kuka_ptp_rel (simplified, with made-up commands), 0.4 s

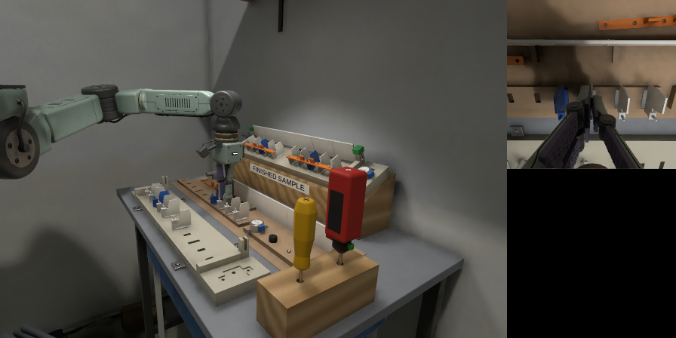R joints -53 100 88 106 80 90 131, 710 -8 54, 0 0 -100, -8 -100 0, 2. Torso joints 619. Base. Camera 276 -690 339, 59 76 -26, 79 -61 1

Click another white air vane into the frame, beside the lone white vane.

PTP_REL {A1 -0.08, A2 1.07, A3 -1.41, A4 -0.25, A5 -1.41, A6 1.06, A7 0.08}
GRIP(0.0)
